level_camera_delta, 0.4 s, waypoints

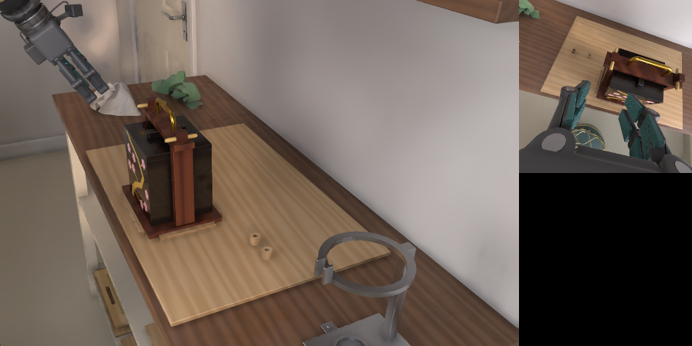R -327 380 1020, 47 85 24, 46 0 -89, 60. Base. Camera 1517, 2 49 87, 100 -4 0

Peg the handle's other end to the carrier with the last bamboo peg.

R500499499499500501500 B500500500
